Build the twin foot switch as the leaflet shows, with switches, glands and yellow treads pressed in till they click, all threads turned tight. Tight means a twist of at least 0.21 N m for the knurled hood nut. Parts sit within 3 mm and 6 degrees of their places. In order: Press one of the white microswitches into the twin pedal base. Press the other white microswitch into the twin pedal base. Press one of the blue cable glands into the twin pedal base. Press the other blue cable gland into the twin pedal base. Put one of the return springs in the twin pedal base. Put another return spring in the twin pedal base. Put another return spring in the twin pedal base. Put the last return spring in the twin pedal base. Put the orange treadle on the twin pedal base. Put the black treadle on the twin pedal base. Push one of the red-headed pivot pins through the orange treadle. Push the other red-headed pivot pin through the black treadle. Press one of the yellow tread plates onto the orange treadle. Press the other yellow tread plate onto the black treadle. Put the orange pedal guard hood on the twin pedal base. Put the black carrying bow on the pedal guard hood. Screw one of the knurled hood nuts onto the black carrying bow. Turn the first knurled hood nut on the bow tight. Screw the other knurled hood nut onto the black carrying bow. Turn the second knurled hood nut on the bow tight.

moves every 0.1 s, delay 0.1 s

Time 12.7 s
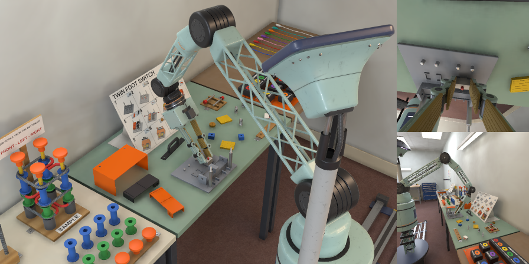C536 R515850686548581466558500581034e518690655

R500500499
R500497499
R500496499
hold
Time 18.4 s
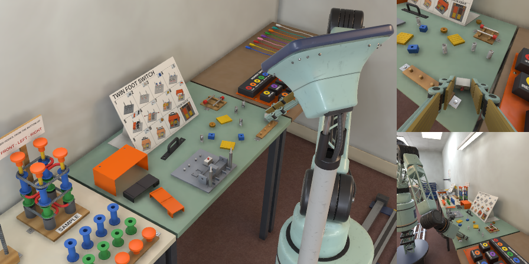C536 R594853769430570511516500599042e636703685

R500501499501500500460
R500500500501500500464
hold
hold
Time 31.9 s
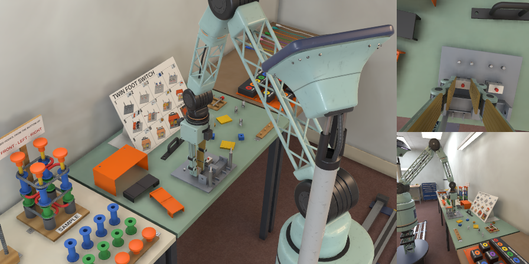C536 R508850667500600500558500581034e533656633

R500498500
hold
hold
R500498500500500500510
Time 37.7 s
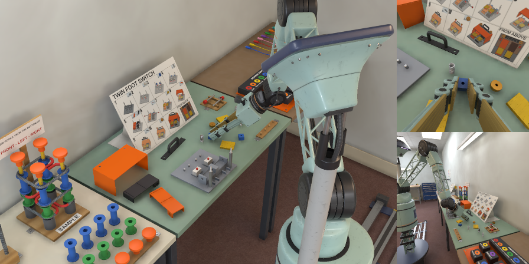C536 R527854731430570511516500599022e590684678

hold
R502493498499501497500
R504486496497501495500
R505484493494501491500
R507487492492501488500
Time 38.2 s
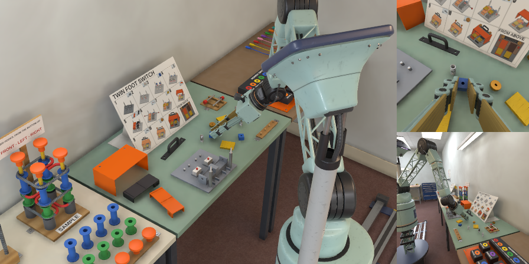C536 R529850729433574510517502599022e590680676

R508489491490502486500
R509490490490503484500
R508493490490503483500
R508494490491502483500
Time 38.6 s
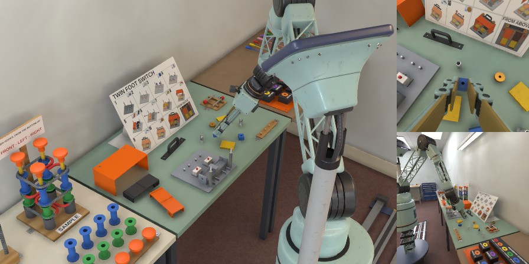C536 R533845725451587500523513596022e583669667

R509495490491503484500
R508496490491503484500
R509497490492503483500
R509499490492503482500
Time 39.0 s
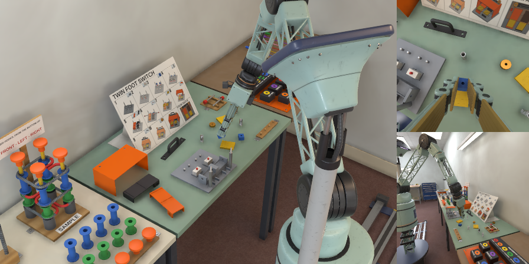C536 R536843720471595491531518593022e576666662

R509499490491504481500
R509500489491504481500
R510501489492503481500
R510502489492503481500
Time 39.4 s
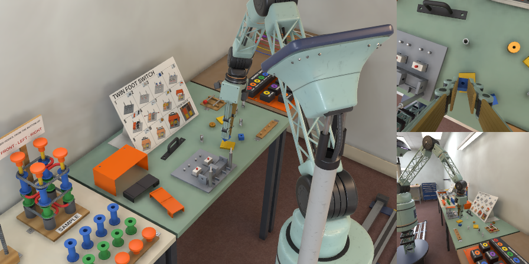C536 R540843716491598482540520589022e569667662

R509502489493504480500
R509503489493504480500
R510504488493503480500
R510506489493503480500
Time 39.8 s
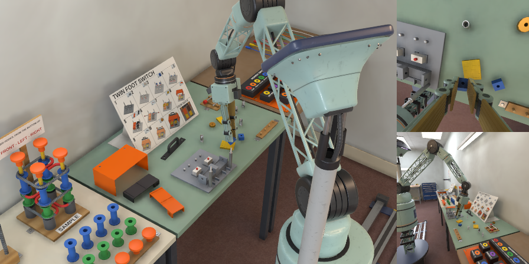C536 R544843712515595472550517585022e559672663

R509507488494503480500
R509508489494503480500
R509509489495503481500
R509511490495503482500
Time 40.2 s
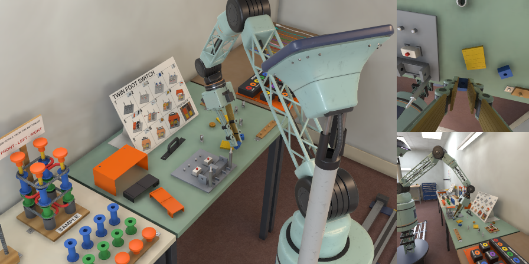C536 R549847706540583462559508580022e546686668

R508512490496502484500
R506513493497501487500
R505513494497500491500
R503512497498500495500
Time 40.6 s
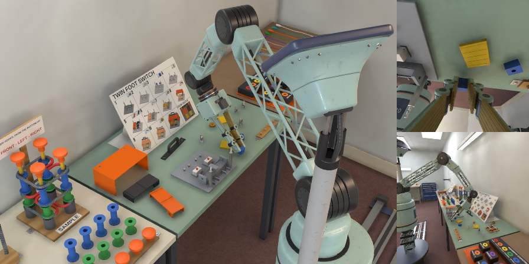C536 R551852703554573457562501579022e539699672

R501509498500500497500
hold
hold
hold
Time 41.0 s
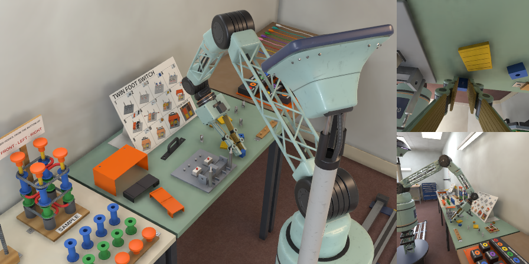C536 R552854703556571457562499579022e537701673

R500501500499501500513
hold
R500501500500500500500
hold
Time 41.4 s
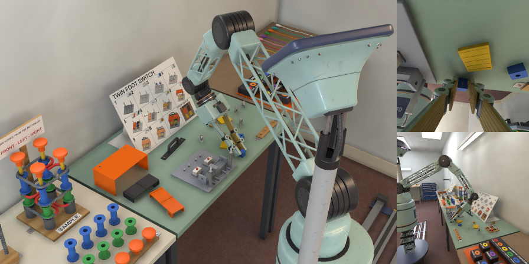C536 R552854703556570456562500578036e537702674

hold
hold
hold
R500493500502502500500
R501487500504504500500
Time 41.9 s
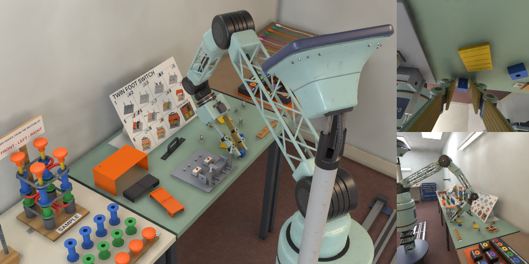C536 R552854703556571456562499578036e538701673

R501485499507506500500
R501488499510509500500
R501489499512511500500
R502490499513512500500
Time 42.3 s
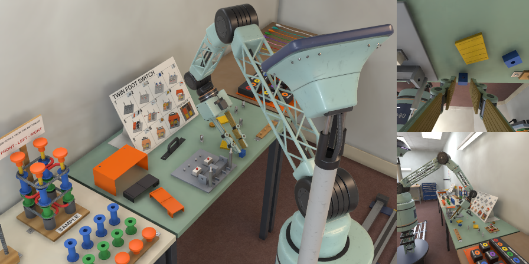C536 R552849702552575459569492572036e540694670

R501492499513513501500
R501493499513514501500
R502494499512514501500
R501495499512514501500
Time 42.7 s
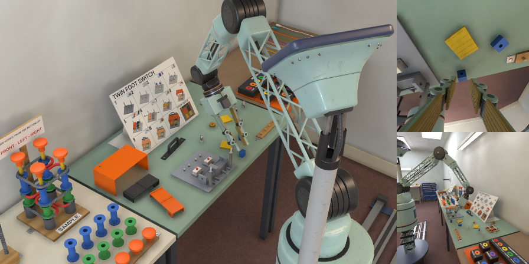C536 R553845702544583466582478552036e546680664

R501495499512515502500
R501496499512515502496
R502496499511515503500
R502497499510515503500
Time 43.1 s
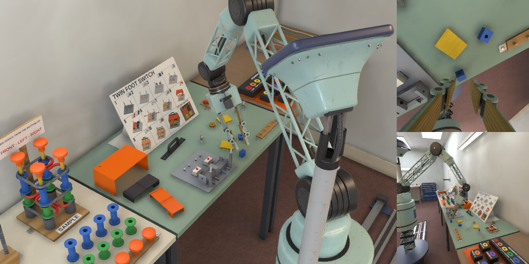C536 R553843702536589472591473532036e550673661

R502497499510515503500
R501498499510515503500
R501498499510515503500
R502498499509516504500
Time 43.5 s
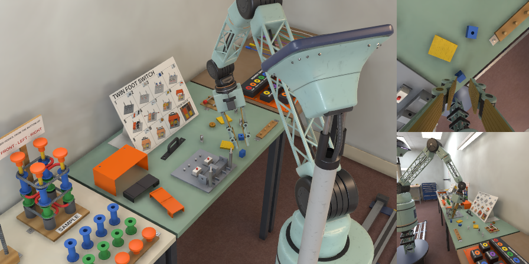C536 R554842701527594479596473506032e556666657

R502499499508516504500
R502499499508516505500
R501500498508516505500
R502500498508516505500
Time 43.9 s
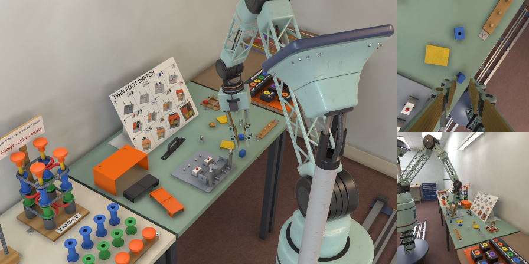C536 R555842701518597486596480480032e561660653

R502501499507516505500
R502502499506516505500
R501502499506515505500
R501502499505513505500
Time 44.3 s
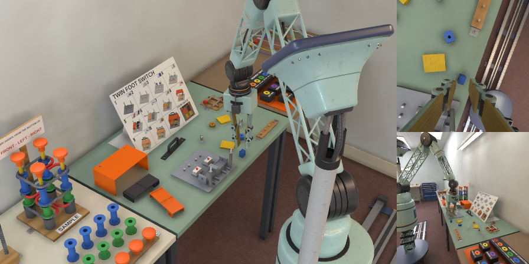C536 R555843700509599493589489456032e566656650

R502504499504511505500
R501505499503509504500
R500505499502506503500
R500504500501503501500
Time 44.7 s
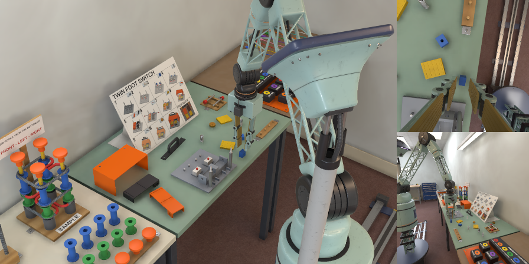C536 R556844699501600500580499440032e570654650

R501503500
hold
hold
R500506500
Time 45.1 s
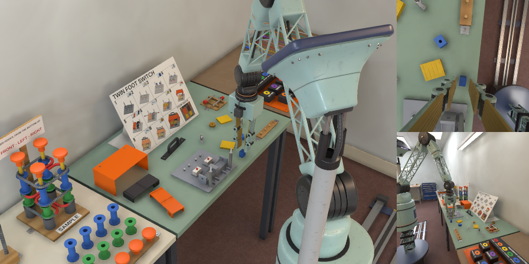C536 R556845699500600500579500439032e570654650

R499512499
R499513500
R500507500
R501502500
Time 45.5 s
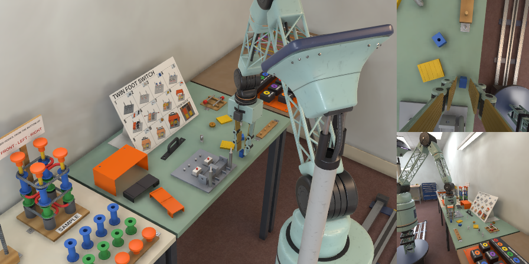C536 R556850699501600500579499439032e569657653

hold
hold
R500500500500501500468
hold
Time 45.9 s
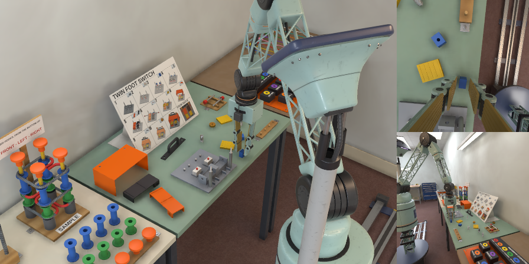C536 R556850699501600500579500438032e569657653

hold
hold
hold
hold
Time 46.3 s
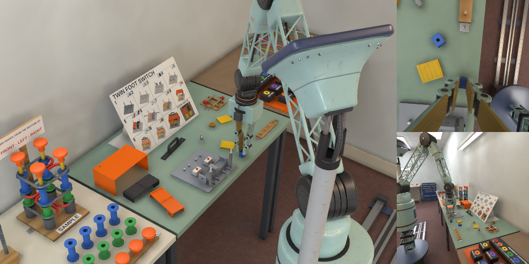C536 R556850699501600500578499438017e569657653

hold
hold
R499491500
R499479499
R498466497500499501500
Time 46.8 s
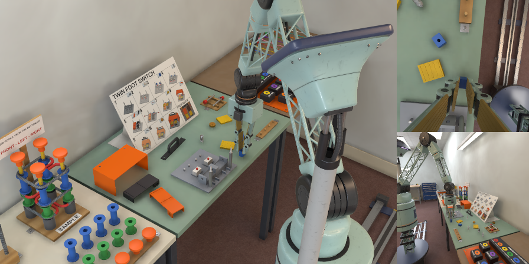C536 R556846699500600500578500438017e570655650

R497459494
R493453489498500501500
R490451484497500501500
R485455478496499501500
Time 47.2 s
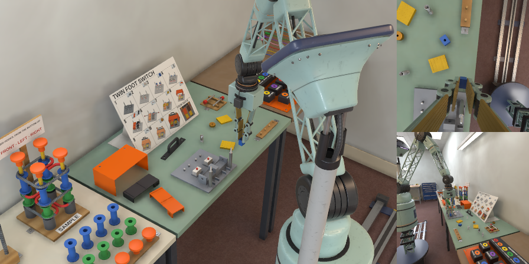C536 R553826695499600500579501438017e573642636

R481462472496498502500
R478473467495498503500
R477485464495498503500
R478501466495499503500
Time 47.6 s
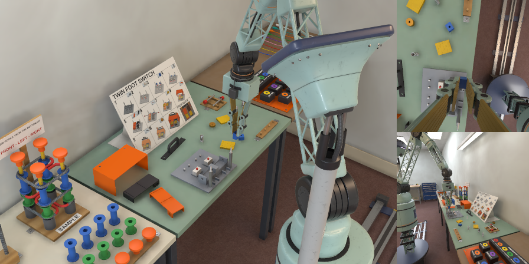C536 R545814681496600496580500441017e572633622

R481515470495499503500
R486530478495499503500
R491540485496499503500
R496543493
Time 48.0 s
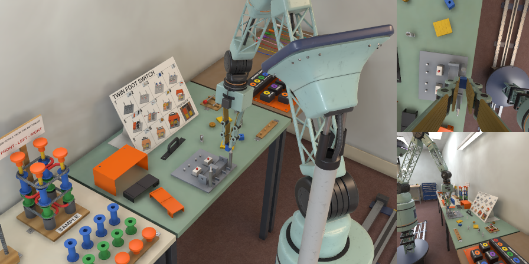C536 R539822672494599491581499442017e567635624

R499541498
R500534500
R500528500
R501519499
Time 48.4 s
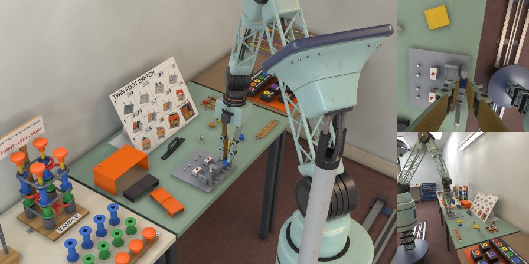C536 R538839671493599489581500442017e562645636

R500512500
R500506499
hold
hold
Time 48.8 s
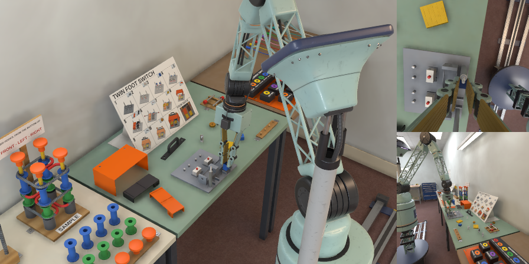C536 R538843671493599490581500442017e560649641

hold
R500502500
R500504501501500499500
R501504502
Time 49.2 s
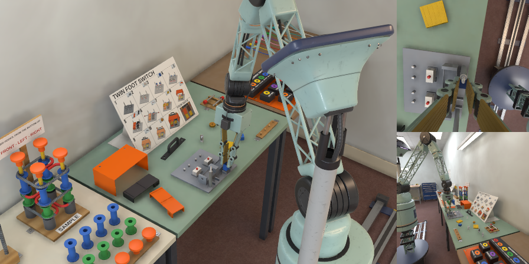C536 R538844671493599490581500442017e560650641

R501502501
R501502500502500499500
R500504499503500498500
R499505498505500496500
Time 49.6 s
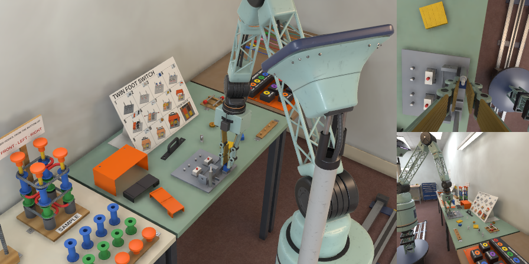C536 R538845671495600494581501442017e558650641

R498505498505500495500
R497504498505500496500
R498503498
R499501498502500499500
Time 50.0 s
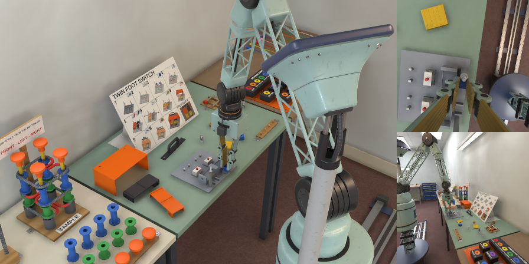C536 R538847670500600500581500442017e554650639

hold
R500501500
hold
hold
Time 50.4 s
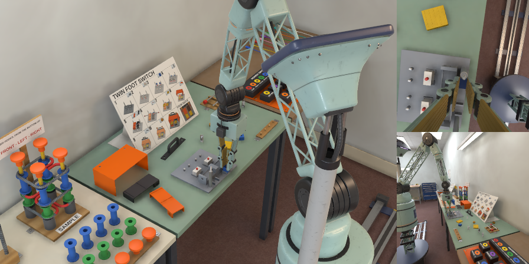C536 R537847670501600501581500442017e553650638

R500504500
R500507500
R500510500
R500512500
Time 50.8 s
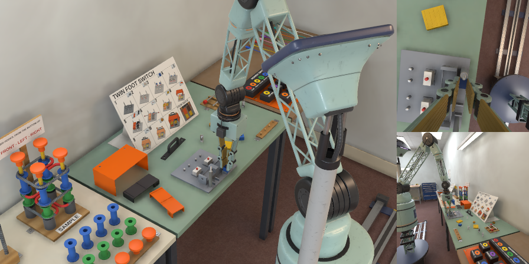C536 R537847670501600502581500442017e552650638

R500514500
R500516500
R500516500
hold
